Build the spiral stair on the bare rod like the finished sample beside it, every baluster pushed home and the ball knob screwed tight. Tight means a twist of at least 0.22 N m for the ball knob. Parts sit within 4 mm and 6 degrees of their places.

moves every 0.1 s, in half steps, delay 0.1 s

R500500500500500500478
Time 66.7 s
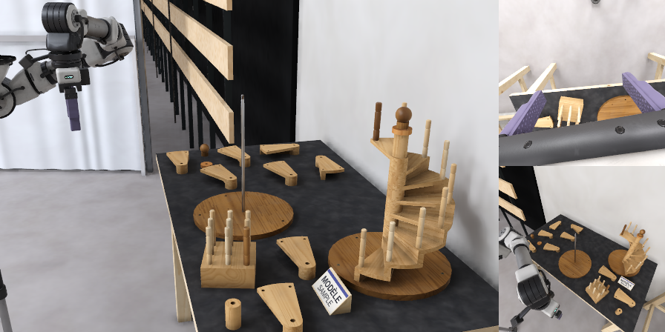C521 R398587547501600500465500594110e403554633

R504508521500486500500
R511520555500462500500
R517534591502436499500
R522544614502420499500
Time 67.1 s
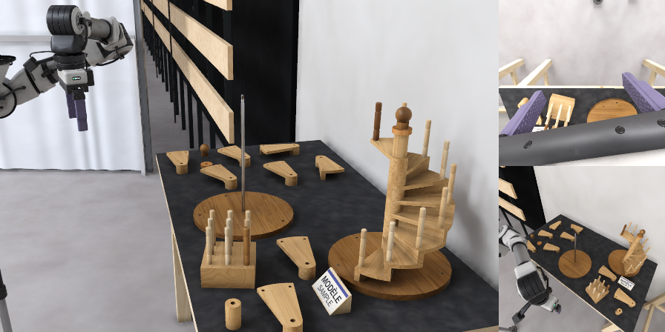C521 R400591556501600500445500583097e401555644

R522550624503414498500
R524550627503412498500
R522550628503410498500
R524550627503410501500
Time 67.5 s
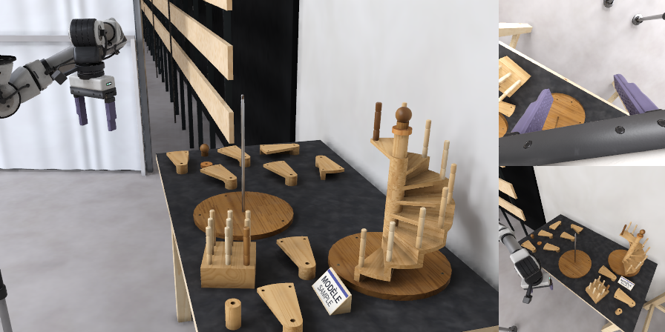C521 R404601581502600503407501536088e389555668

R522550628503410501500
R523550625503412501500
R523552625504412500500
R523552625504412502500
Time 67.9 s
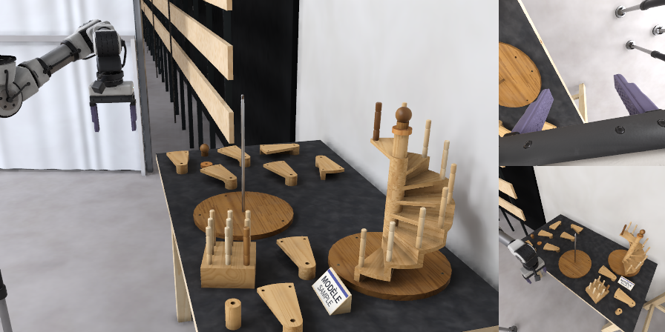C521 R409612606499600504403500475088e372557686

R523550625504410502500
R521550626504410502500
R521550626504412502500
R521552626504412502500
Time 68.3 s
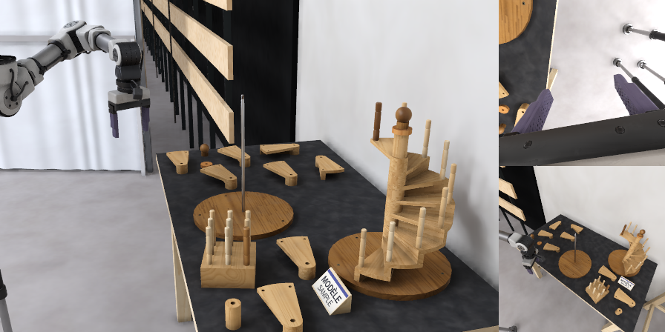C521 R413622632494600504436500423088e356559696

R523552625504410502500
R522550624502410503500
R523550623501412502500
R524552624501412502500
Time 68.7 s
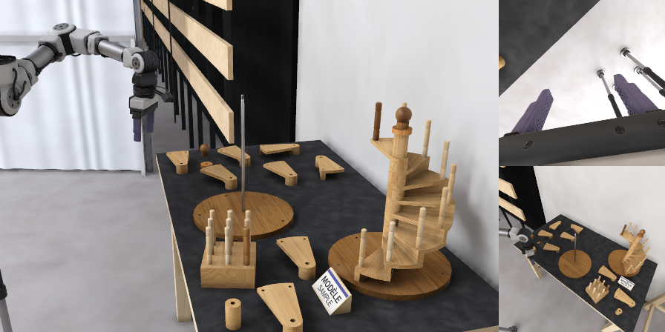C521 R417632657491600500493500400088e345562701

R523552623501412502500
R523552623499412503500
R523550623499412503500
R524552624499410503500
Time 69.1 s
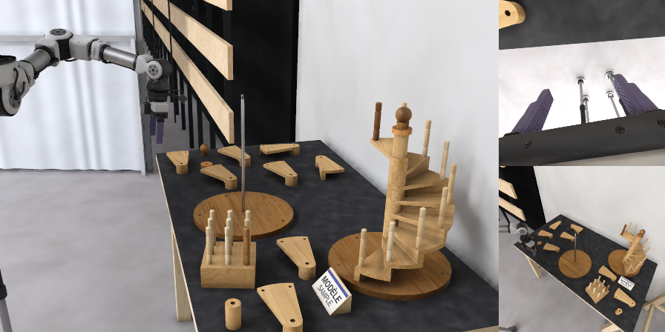C521 R422642681490599493552499415088e341568703

R526552623499410503500
R528552622499412503500
R528550622500412500500
R528552622500412500500
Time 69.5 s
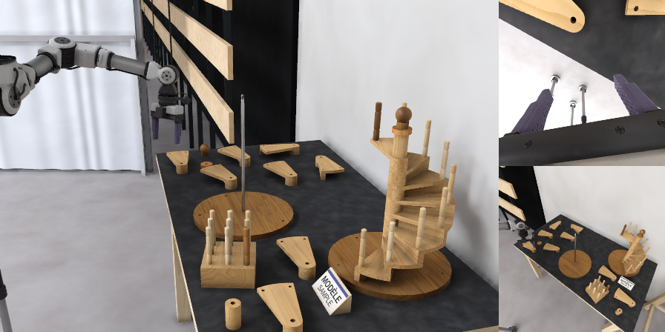C521 R427652706495599487592500461088e343575705

R527554620500412500500
R527556618498416501500
R522560590499434498500
R514566552499462498500
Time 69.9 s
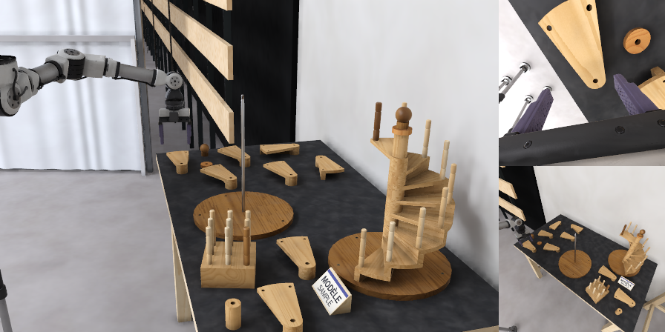C521 R431663729502599484599500517088e349585704

R509552518502486499500
R507528503
R503506501502500499500
hold
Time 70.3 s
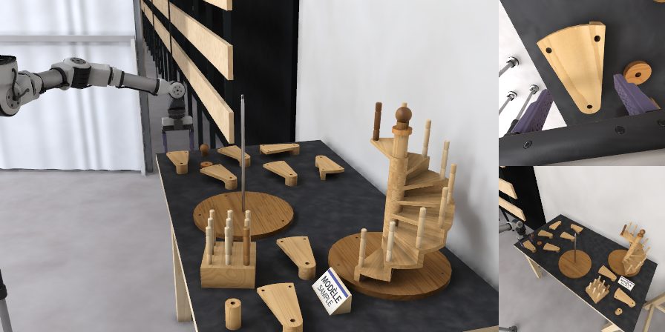C521 R432670732504599485597500523088e351590703

hold
R506518480
R511536465
R510548463
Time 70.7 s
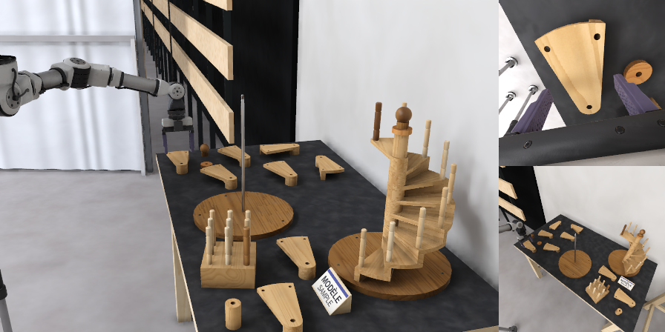C521 R433674729504599485597500523088e351591703

R506542480
R502528492
hold
hold
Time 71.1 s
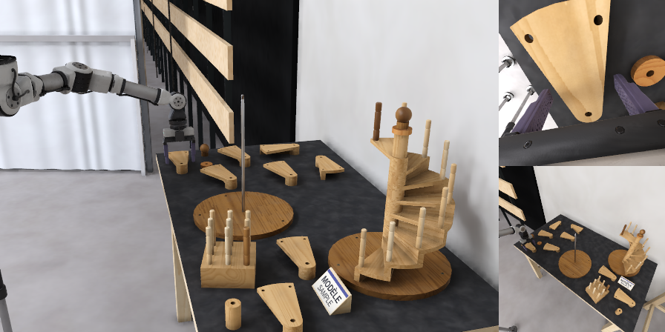C521 R434680726504599485597500523088e352594703

hold
R500500500502500499460
R500500500502500499460
R500500500500500500460
hold
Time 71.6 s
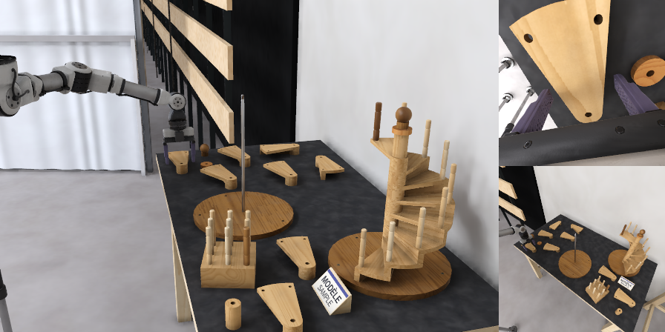C521 R434680726504599485597499523083e352594703

R500500500500500500460
R500500500500500500460
R500500500500500500490
R501500502500500500490
R502480499500502500490
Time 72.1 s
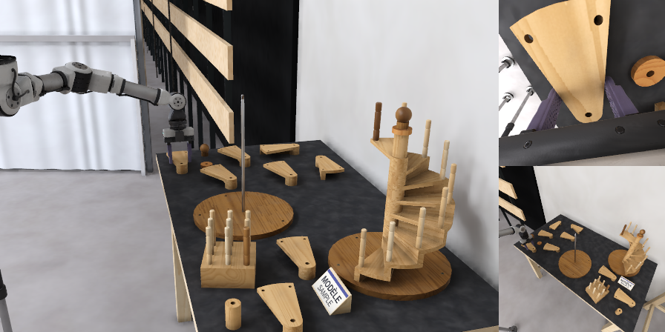C521 R434680726504599485597499523060e352594703

R501446494500508500500
R507422477500528500500
R514422455500556500500
R521438437500578500500
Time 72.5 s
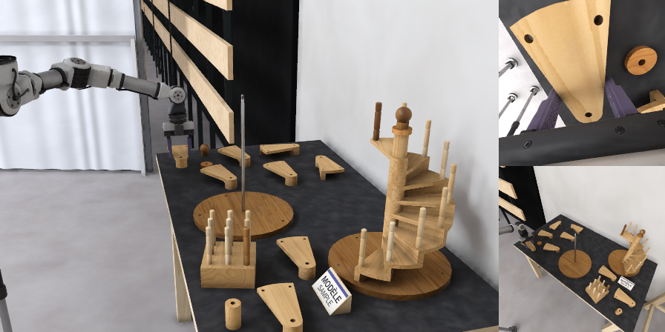C521 R435669723503599485599499511060e352587703

R523450431500588500500
R523454428498590501500
R523454431498588501500
R524456433500586500500
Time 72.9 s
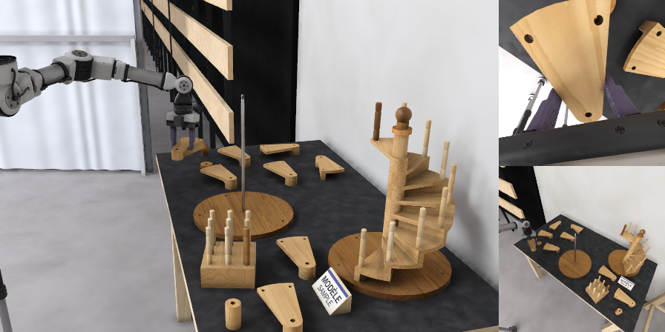C521 R439659709493599486588500453060e358582700

R523460438500582500500
R517470452500562500500
R508482476500532500500
hold
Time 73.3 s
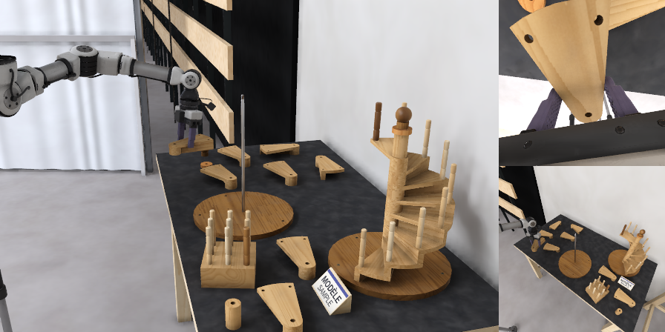C521 R443652698487599492555500416060e362578698

hold
hold
hold
B500499501
B500496503
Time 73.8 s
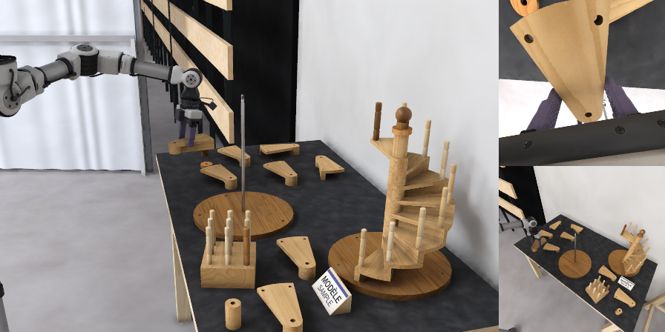C521 R443652698487599492554500416060e362578698

B499493505
B499490506
B498487508
B498483510
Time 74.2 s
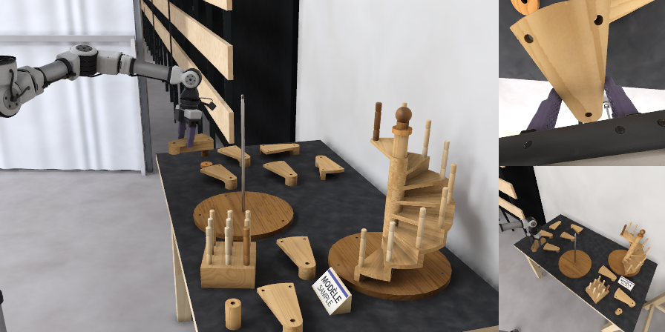C521 R442652698488599492555500416060e361578696

R500500500 B498480513
B498478515
B497476516
B497473518
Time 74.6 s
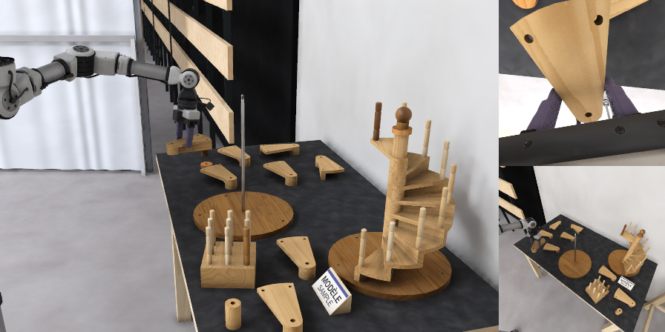C521 R441652696488599491558500419060e359578691

B497470519
B497468521
B496466522
B496463524
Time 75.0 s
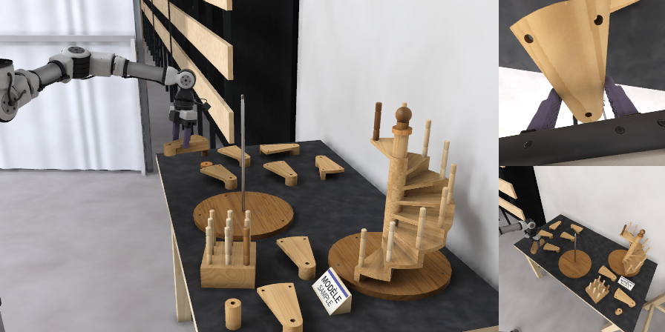C521 R438652694488599491562500422060e357579684

B496461526
B496459527
B496458528
B496456528
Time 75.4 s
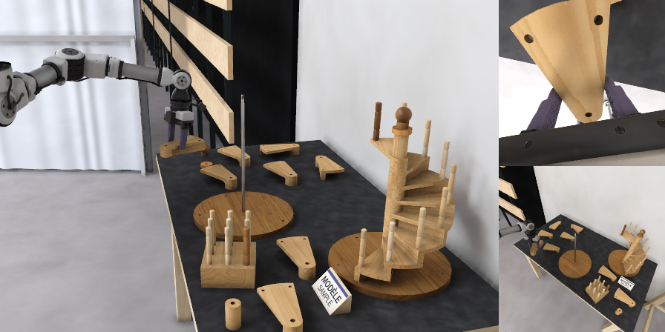C521 R435652691489599490568500427060e355578675

B496455530
B495453530
B495453531
B495452532
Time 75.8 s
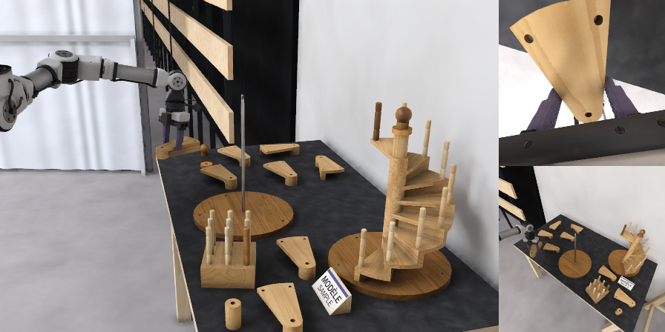C521 R431652687490599489574500432060e353579665

B496451533
B496450533
B495450532
B495450532
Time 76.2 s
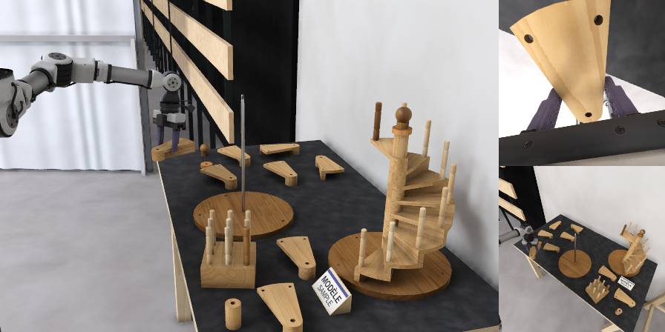C521 R428652683491599488580500439060e352578653

B495450533
B496450533
B495451532
B495451532
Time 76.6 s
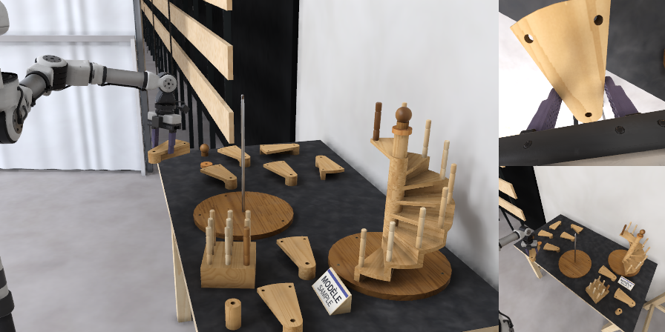C521 R425652678492599487585500447060e352578642

B495452531
B496453531
B496455530
B496456529
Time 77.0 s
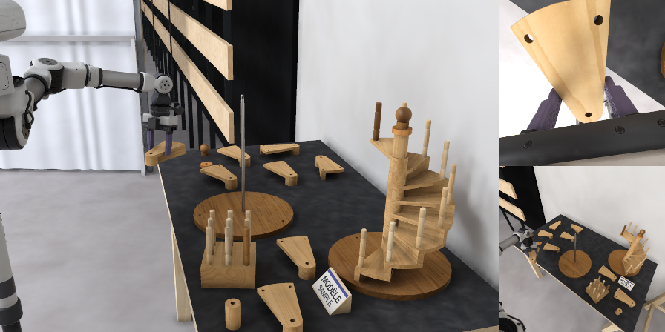C521 R423652673493599487589500454060e353578631

B496457528
B496459527
B496461526
B496463524
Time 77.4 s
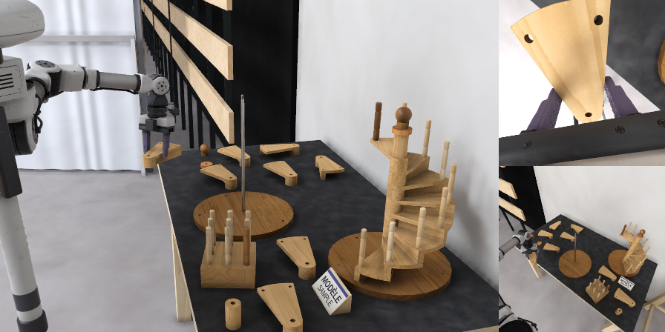C521 R421652669494599486592500461060e354578621

B496465523
B496467521
B497470520
B497472518
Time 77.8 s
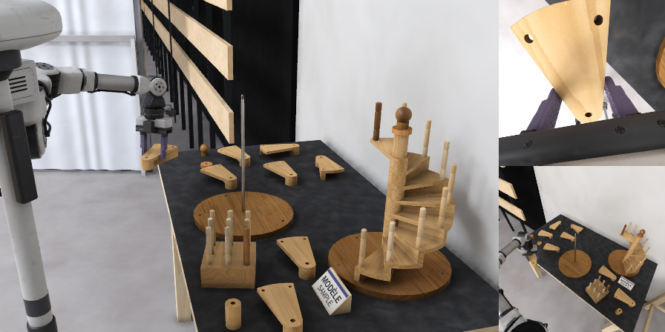C521 R420652665495599486595500467060e356578613

B498475517
B497477514
B498480513
B498483511
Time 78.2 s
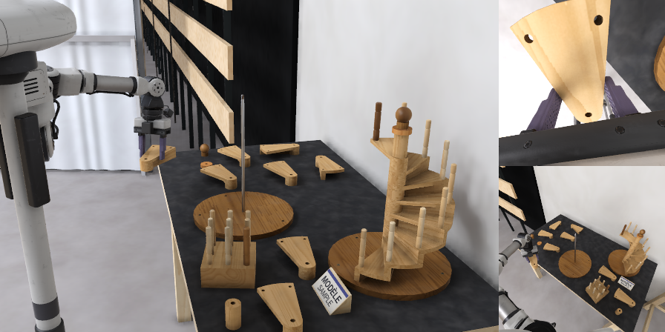C521 R419652662496599486596500472060e358578608

B499487509
B499490507
B499492505
hold
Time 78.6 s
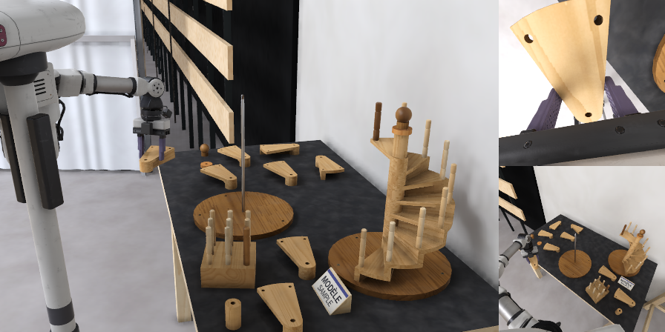C521 R419652661496599486597500474060e359578606

hold
hold
hold
hold
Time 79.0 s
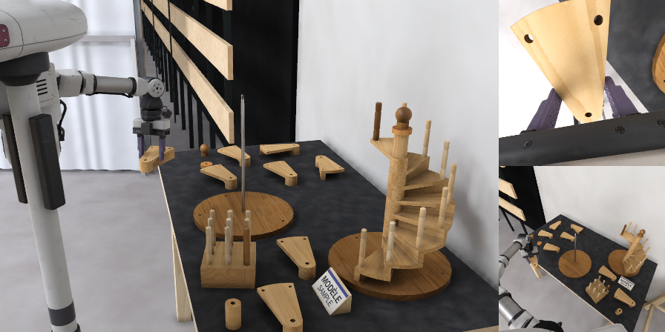C521 R419652661496599485597500474060e359578606

hold
R516480488500524500500
R532460475500550500500
R550440463500572500500
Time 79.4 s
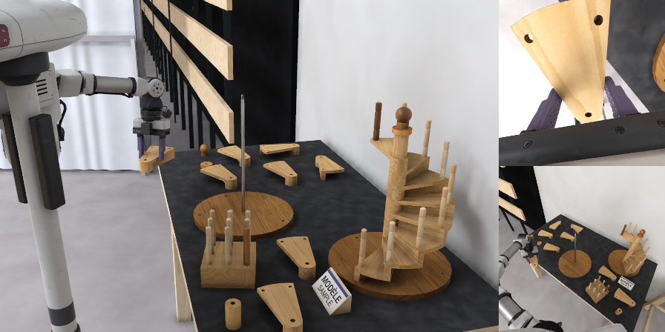C521 R420650659495599486594500465060e360576606

R555432460500582500500
R560430457500588500500
R561430459500590500500
R563430458500590500500
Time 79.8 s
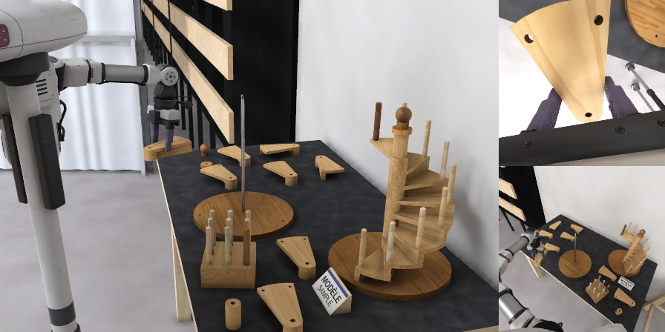C521 R431637651488599492560501420060e365569605

R561430459500588500500
R563430458500588500500
R563430458498588501500
R563430458498590501500
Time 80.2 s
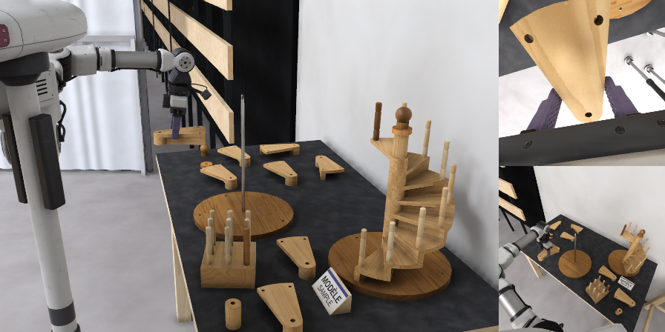C521 R444623643485599501502501400060e372562605

R563430458500590500500
R564430459500590500500
R566430458500588500500
R565432457500588500500
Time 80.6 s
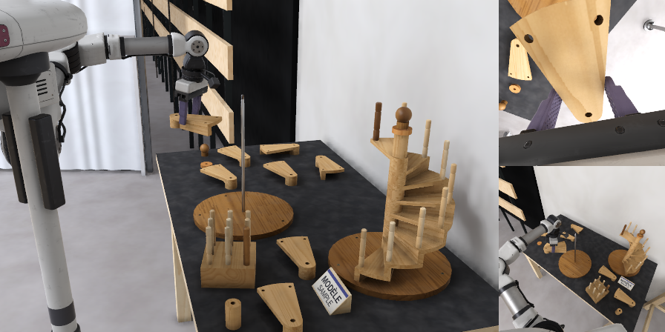C521 R457609634487599510443501418060e379557603

R567430456500590500500
R565430457500590500500
R567430456498590501500
R567432456500590500500
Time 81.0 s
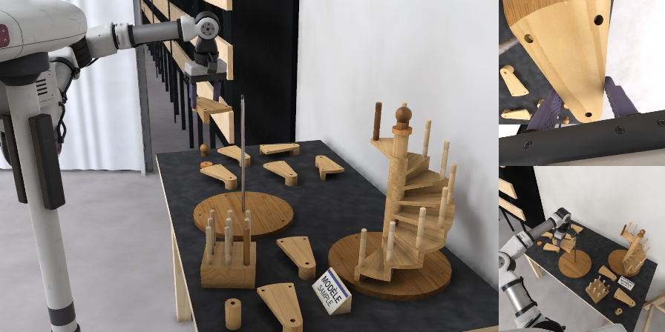C521 R470595625495599516406501467060e386554602

R567430456500590500500
R565432457500588500500
R563438458500582500500
R550464466500566500500
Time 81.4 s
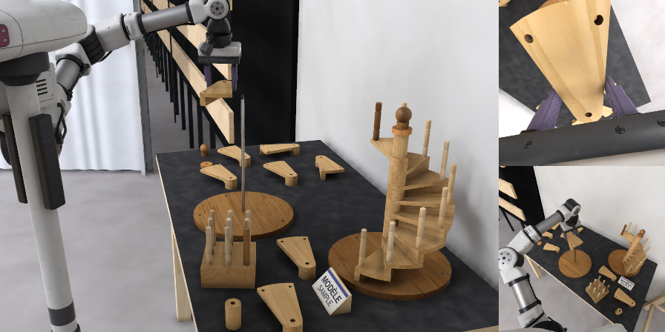C521 R483582616505599516404500527060e396551600

R533492477500546500500
R514508489500524500500
R507508496
R502504499
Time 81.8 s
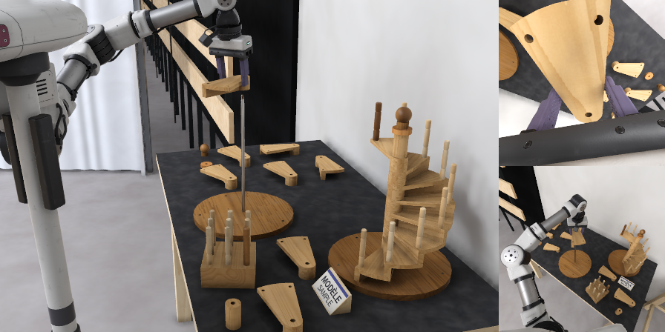C521 R489579612509599514415500553060e399552600

hold
hold
hold
R497510502
R494522506
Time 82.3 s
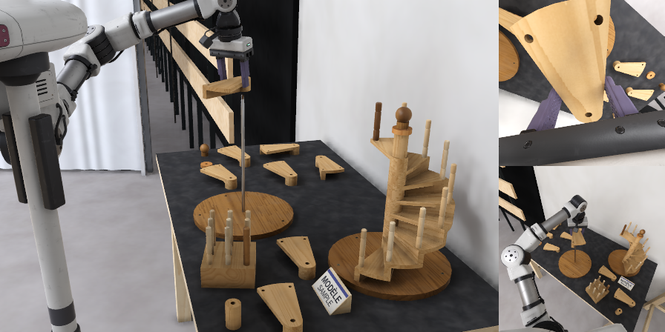C521 R489580612509599514415500553060e399553600

R494528506
R498526504
R500526500
R500526500
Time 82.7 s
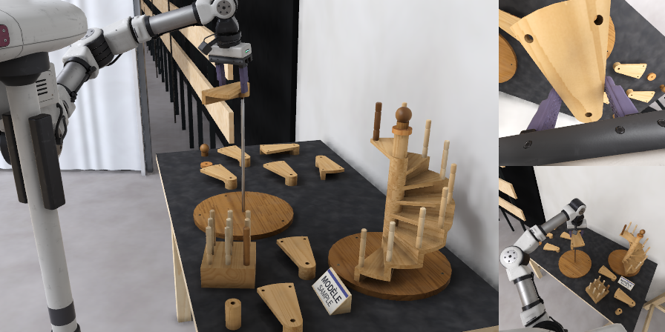C521 R488585613509599514415500553060e397555602

R500516500
hold
hold
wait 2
R500530500
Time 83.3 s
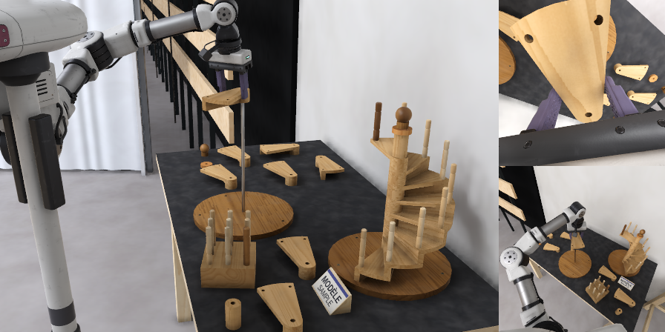C521 R488588613509599514415500553060e397556602

R500562500
R501592502
R501602502
R500610500
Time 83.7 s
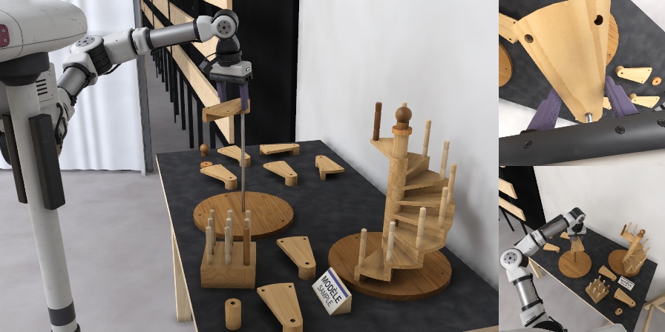C521 R489601613509599514415500553060e395563605

R498612501
R498612501
R499610498
R500610500
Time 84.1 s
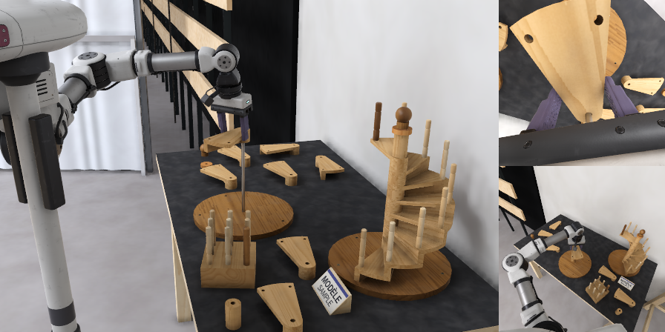C521 R489624614509599514415500553060e394574608

R500612500
R500610500
R499610498
R499610498
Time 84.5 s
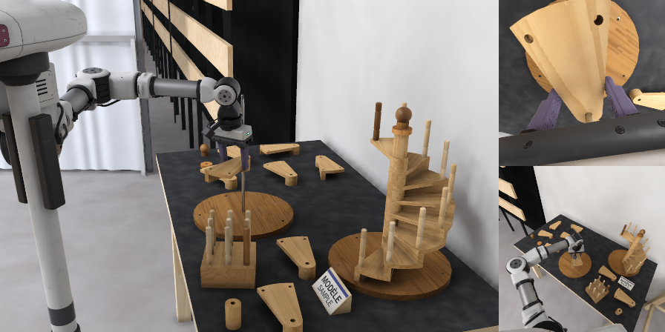C521 R489646614509599514415500553060e394585609

R500610500
R500600500e506558498
R500588500
R499568498
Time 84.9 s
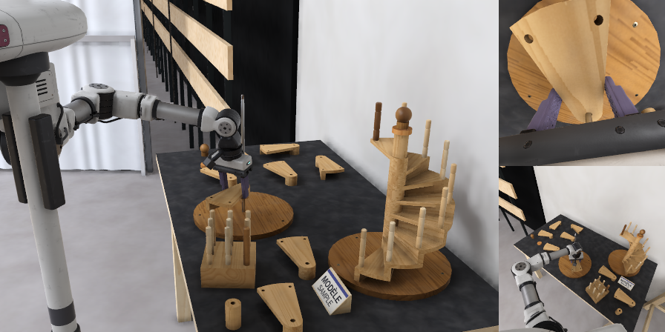C521 R489667614509599514415500553060e395596609

R500548500
R500524500
hold
hold
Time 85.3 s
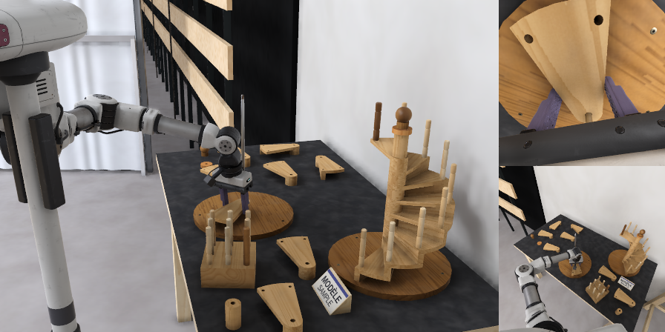C521 R489676614509599514415500553060e396599608

R500500500500500500512
hold
hold
hold
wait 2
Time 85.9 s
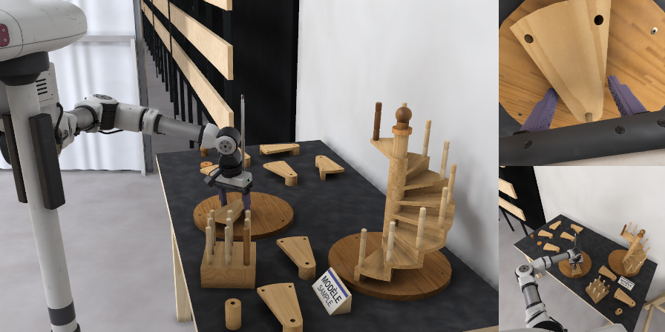C521 R489676614509599514415500553072e396599608

R498482497
R497448492
R493422471498500501500
R487420435495500503500
R478428402493500504500
